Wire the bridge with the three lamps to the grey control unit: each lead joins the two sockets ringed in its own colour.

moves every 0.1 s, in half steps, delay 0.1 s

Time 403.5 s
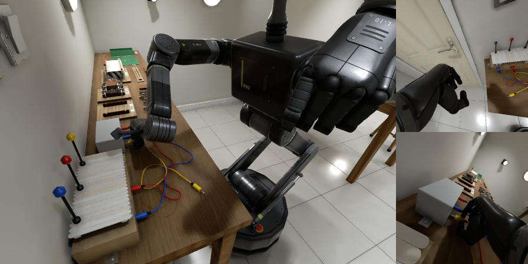C535 R444609384465592520459466585001t518535606i519557608m507544565r490543557l478541553e470541423 L532536303483597515565500576008t517470607i518437608m506457574r490460566l479461560e630519315

R498498502
Rt502504498
Rt502505497i501495497m500500499l500500499
R498498502t502506497i501494497r500500499
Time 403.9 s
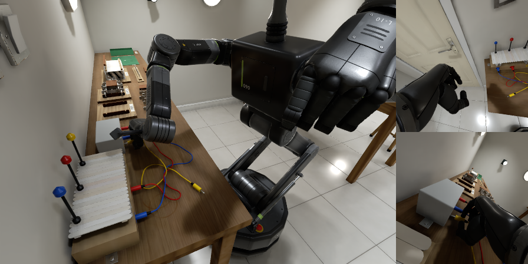C535 R444609384465591520460466585001t518535606i519557608m507544565r490543557l478541553e470541423 L532536304483597515565500576008t517470607i518437608m506457574r490460566l479461560e630519315

R500498502t502507497i501493496l500501499
R511498508i501492496m500501499
R520498511r500500499
R517498511t501506498i501494497
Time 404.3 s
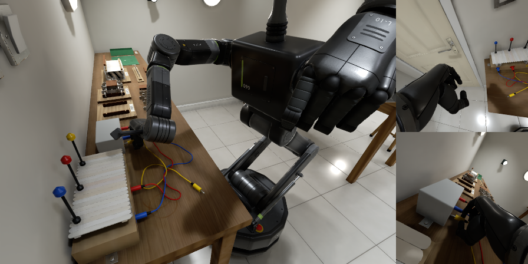C535 R445609385464591520460466585001t519535606i519556608m507545563r490543557l478542551e470541423 L532536303483597515565500576008t517470607i518437608m506457574r490460566l479461560e630519315

R509496506t500504499i500496498
Rt500503499i500497498
R502498502m500499501r500500501l501499501
Ri501497498m500499502
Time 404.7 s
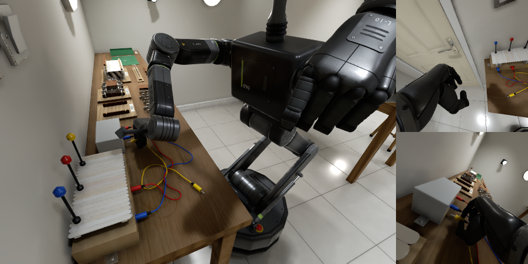C535 R447608385464591520460466585001t518535606i518557608m507545563r490543556l478542551e470540423 L532536304483597515565500576008t517470607i518437608m506457574r490460566l479461560e630519315

R500500502501504494500e507496491
R498498500504512486500e515496482
R494496497506514487500
R492498499
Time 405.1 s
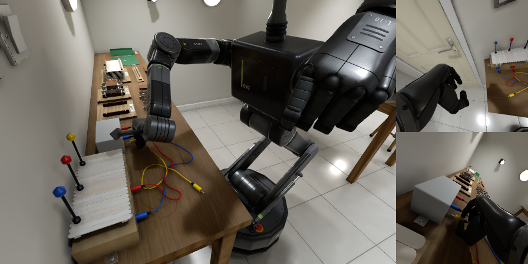C535 R447609385472593524463466586001t518535606i519557608m507544565r490543557l478541552e472540421 L532536304483597515565500576008t517470607i518437608m506457574r490460566l479461560e630519315

R492500499
R490498498
R490498498
R492498499
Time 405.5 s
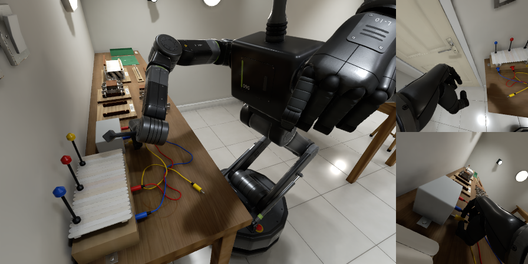C535 R445609384473593525463466586001t518535606i519557608m507544565r490543557l478541552e472541420 L532536304483597515565500576008t517470607i518437608m506457574r490460566l479461560e630519315

hold
Rr500500501
Rt501504498i500495497m500500499r499500500
Rt501505498i501494497r500500499l500501499
Rt501506498
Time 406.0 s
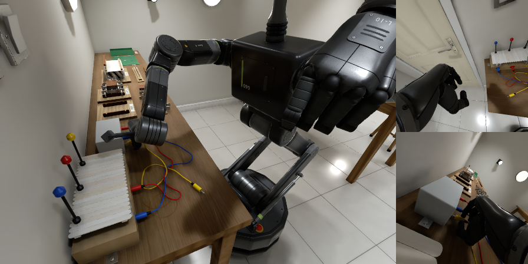C535 R444609384473593525463466586001t518535606i518557608m507544564r490543557l478541552e472541420 L532536304483597515565500576008t517470607i518437608m506457574r490460566l479461560e630519315

R499498504t501507497i501493496m500501499
R509498507t501508497
R520496511i501492496
R519496511t501505498i501495498m500500499r499501499
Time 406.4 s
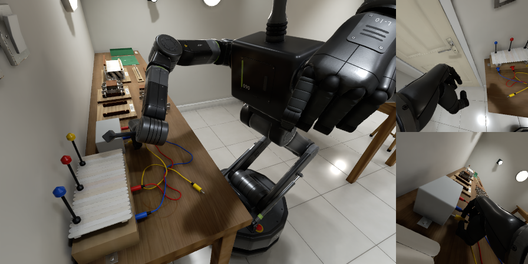C535 R446609385473593525463466586000t518536606i518557608m507545563r490543557l478542551e472541421 L532536303483597515565500576008t517470607i518437608m506457574r490460566l479461560e630519315

Rt501503499i501496499
Rm500499501r500500501
Ri501496498l501499501
hold
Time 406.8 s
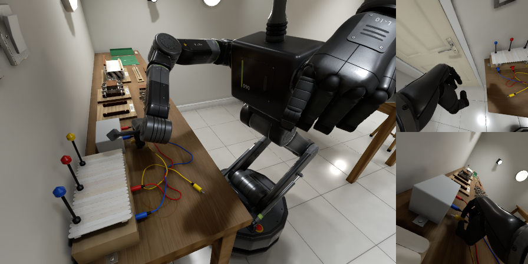C535 R447609385473593525463466586001t519535606i519557609m507545564r490543557l478542551e471540421 L532536304483597515565500576008t517470607i518437608m506457574r490460566l479461560e630519315

hold
R502498502
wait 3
R500498502494488513500
R498498502488478524500e485498518
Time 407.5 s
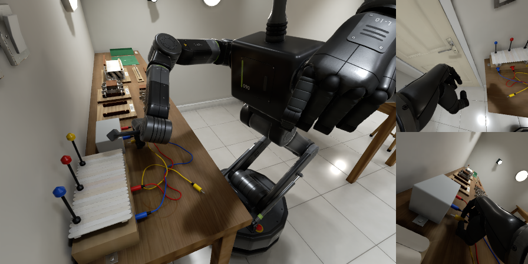C535 R447609385472593525463466586001t519535607i519557609m507544564r490543557l479541552e471540422 L532536303483597515565500576008t517470607i518437608m506457574r490460566l479461560e630519315

R496498501489482520500
R492498499494492509500e490514511
R490498498e498510500
R490500498
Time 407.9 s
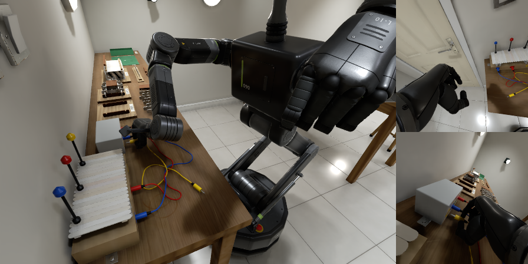C535 R445609384459590516458466584001t519535607i519557609m507544564r490543557l479541552e469541424 L532536304483597515565500576008t517470607i518437608m506457574r490460566l479461560e630519315

R490498498
R492496499
hold
hold
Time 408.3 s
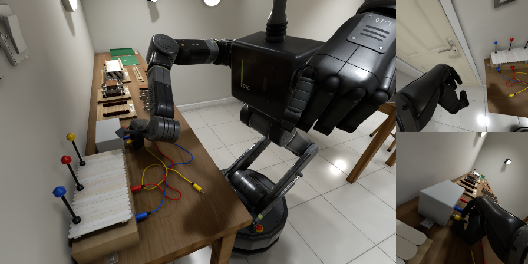C535 R444609384459590516458466584001t519535607i519557609m507544564r490543557l479541552e469541424 L532536303483597515565500576008t517470607i518437608m506457574r490460566l479461560e630519315

hold
R498500500t500504498i501495497m500500502r500499501l500500501
R496500499t500508496i501491495
R494500499t501512493i502488492m500500501r499500500e500510498
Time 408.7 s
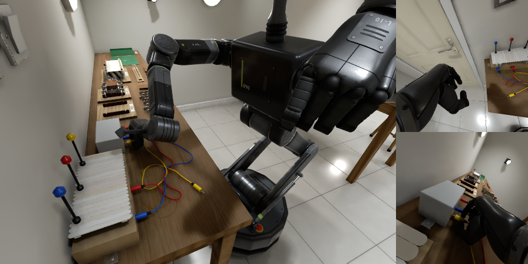C535 R443609384459590516458466584000t519535606i519557608m507544565r490542558l478541553e469541424 L532536304483597515565500576008t517470607i518437608m506457574r490460566l479461560e630519315

R492500499t502515492i503485491m500500498r500501499l500501499e498514502
R488500498t502517491i503483489r500501498
R486498496t502518489i503481486m500501498l500501498
R487498494t503521487i504479484
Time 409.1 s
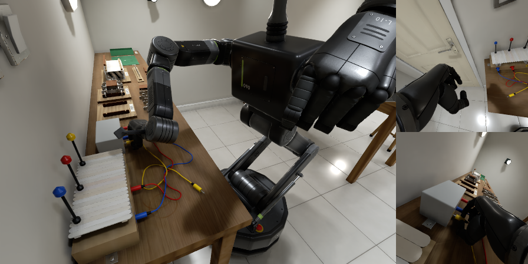C535 R443609383459590516458466584000t518536606i519556608m507544564r490543557l478542552e469543424 L532536304483597515565500576008t517470607i518437608m506457574r490460566l479461560e630519315

R485498494t504522485i505478482
R483498495i505478483e500510498
R483498495r500500499e500510500
R483498495t504522485e500508498
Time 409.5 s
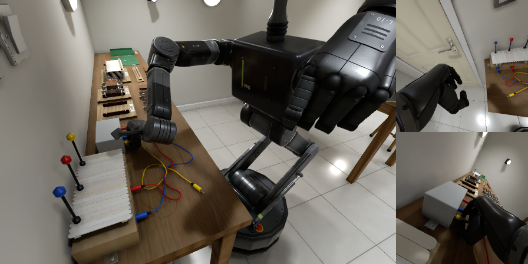C535 R441609383459590516458466584000t517537605i518557608m507545563r490543556l478542551e469545424 L533535304482597515565500576008t517470607i518437608m506457574r490460566l479461560e630519315

hold
R492500499
R498498502
R498498502
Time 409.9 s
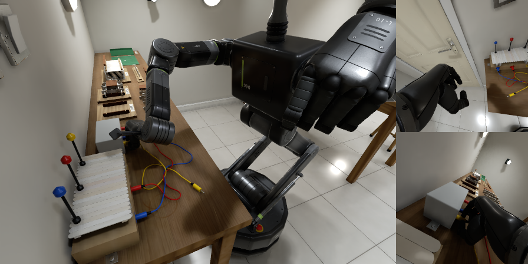C535 R440609382459590516458466584000t517537605i518557608m507545563r490543556l478542551e469545424 L532536304483597515565500576008t517470607i518437608m506457574r490460566l479461560e630519315

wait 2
Rt503517489i504482488
Rt501506497i501493497
Rt500499500i500500501
Rt500499500i500501500
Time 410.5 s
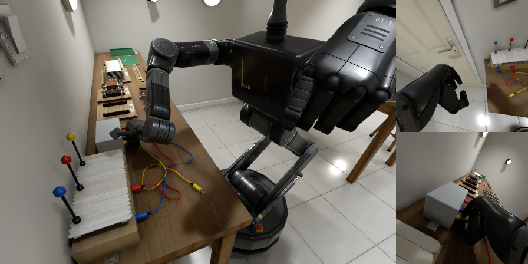C535 R441609382459590516458466584000t517536606i518557609m507545563r490543556l478542551e469545424 L532536304483597515565500576008t517470607i518437608m506457574r490460566l479461560e630519315

Rt500498500i500502500
Rt500498500i500502499
Rt500495500i499505499m500499502r500499502l500499501
Rt500495501i499505499m500499505
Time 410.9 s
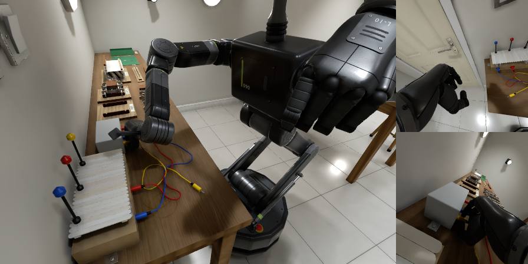C535 R440609382459590516458466584005t517533606i518561608m507545564r490543556l478542551e469545424 L532536303483597515565500576008t517470607i518437608m506457574r490460566l479461560e630519315

Rt501497501i500503500m500498507r500498506l501498505
Rt501500501m500499507r500499504l501499503
R502496502m500500506l501499506
R508480499r500500502e507480493
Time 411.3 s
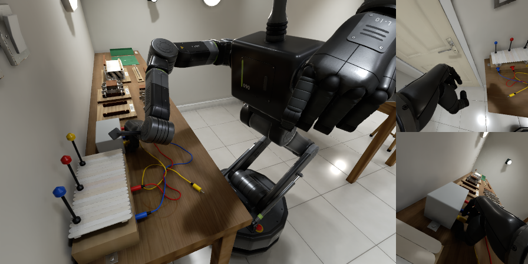C535 R440609382459590516458466584008t517530607i518564608m507543572r490541561l478540555e469545424 L532536304483597515565500576008t517470607i518437608m506457574r490460566l479461560e630519315

R519464495l500499504e514462490
R538458492500492498500r500500502l500500502e516454488
R554462490501482496500r500500502
R559470485501464492500r500500502e501470506
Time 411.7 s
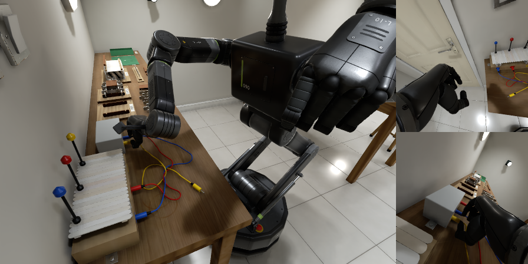C535 R445603380459590515454466582008t518531607i518564608m507544574r490541563l478539559e471538423 L532536303483597515565500576008t517470607i518437608m506457574r490460566l479461560e630519315

R558476479500450488500r500500502e494474515
R557482471500444488500
R562484463500442488500
R565486458502442486500
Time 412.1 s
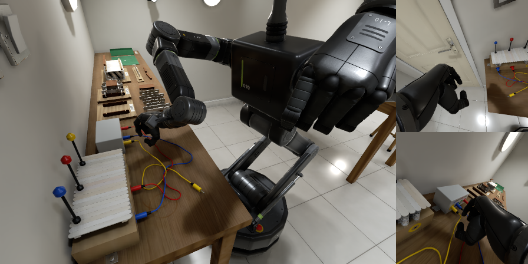C535 R459598373464593499423471557008t518531607i518564608m507544574r490541565l478540559e471530425 L532536304483597515565500576008t517470607i518437608m506457574r490460566l479461560e630519315

R568490456502442486500
R568494452502442486500e502494500
R569494450500442488500e500504498
R567498450500442486500e498510498
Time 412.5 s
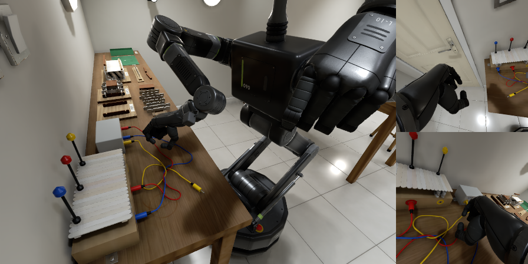C535 R474597362476596488405478521008t518531607i518564608m507544574r490541565l478540559e471528425 L532536303483597515565500576008t517470607i518437608m506457574r490460566l479461560e630519315

R565502449500440486500e498506500
R560504453500442486500
R558506454500442488500
R551508457500442488500
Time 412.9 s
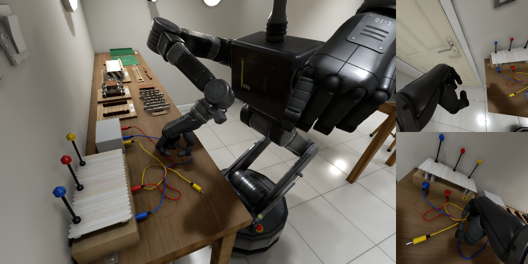C535 R485598353489598483402487485008t518531607i518564608m507544574r490541565l478540559e471529425 L532536303483597515565500576008t517470607i518437608m506457574r490460566l479461560e630519315

R545512459500442486500
R536516465500442486500
R529518470500442486500
R522522479500446488500
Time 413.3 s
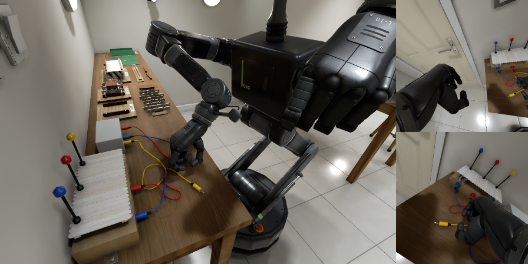C535 R496602343508598483419496441008t518531607i518564608m507544574r490541565l478540559e468532428 L532536303483597515565500576008t517470607i518437608m506457574r490460566l479461560e630519315

R514526486500452488500
R505518495499472492500
R500506500499490496500
hold
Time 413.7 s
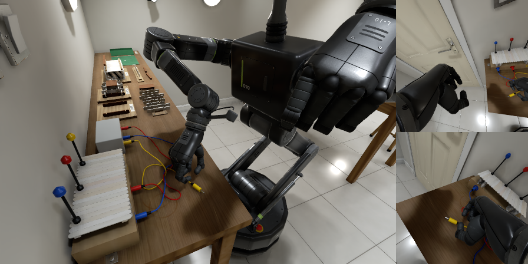C535 R498605341517598486434501425008t518531607i518564608m507544574r490541565l478540559e465536431 L532536304483597515565500576008t517470607i518437608m506457574r490460566l479461560e630519315

hold
hold
R507518497
R511536492
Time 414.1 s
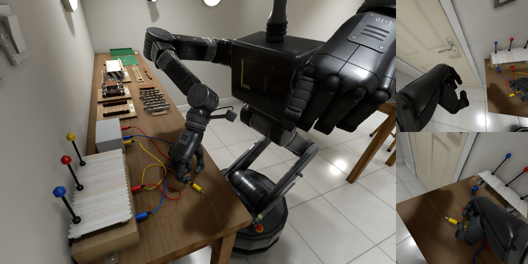C535 R498606341517597486434500425008t518531607i518564608m507544574r490541565l478540559e465537431 L532536304483597515565500576008t517470607i518437608m506457574r490460566l479461560e630519315

R511540492
R507532497498500502500
R502524502
R501516504
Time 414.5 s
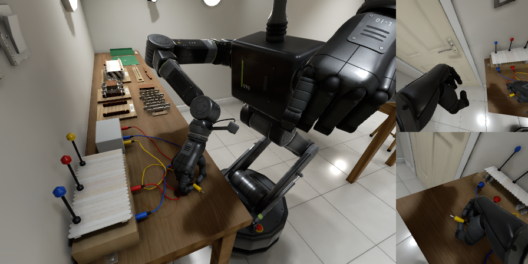C535 R500614339517598485434500425008t518531607i518564608m507544574r490541565l478540559e466541428 L532536303483597515565500576008t517470607i518437608m506457574r490460566l479461560e630519315

R500508502
hold
hold
Rt500502500i500497500
Rt500505500i500495500
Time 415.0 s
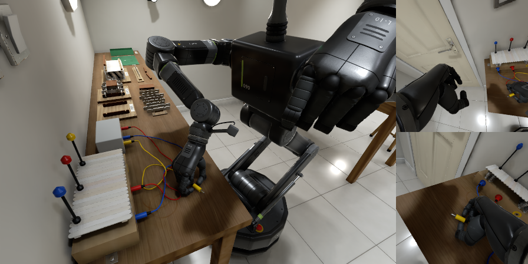C535 R500615339517597485434500425008t517531606i518564608m507544574r490541565l478540559e466543428 L532536304483597515565500576008t517470607i518437608m506457574r490460566l479461560e630519315

Ri500495500
Ri501495500
Ri501495500
Rt500498499i500498499
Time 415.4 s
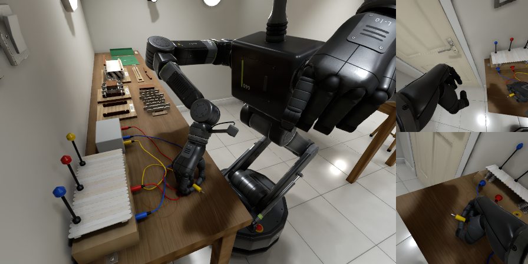C535 R500615339517597485434500425002t518535606i518559608m507544574r490541565l478540559e466543428 L532536303483597515565500576008t517470607i518437608m506457574r490460566l479461560e630519315

Rt500501498i500497497m500500498r500500499l501500498
Rt501505497i501494496m500500497r500500497
Rt501506497i501495497m500500497l501500497
Rt500507498i501494498m500500497r500500497
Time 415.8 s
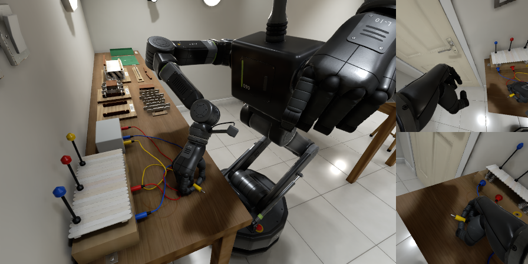C535 R500615339517597485434500425001t518535605i519557607m507544571r490541564l479540558e466543428 L532536303483597515565500576008t517470607i518437608m506457574r490460566l479461560e630519315

Rt500505498m500500497r500500497l500500498
Rt500503500i500497500m500500497l500500498
Rt501504499i501496499m500500497r500500497l500500498
Rt501505498i501496498m500500497l500501498
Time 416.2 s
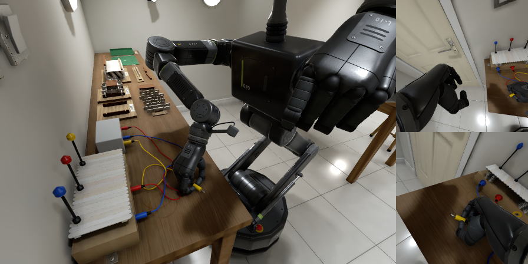C535 R500615339516598485434500425000t518535605i519557607m507544568r490541561l479540555e466543428 L532536304483597515565500576008t517470607i518437608m506457574r490460566l479461560e630519315

R499492504t501506497i501494497m500500497r500501497l500501498
R497476504t501507497m500500497l500501498
R495464507500514498500t500506497i501495497l500501498
R490460513499536496500t500503499i501497499m500501498r499501498
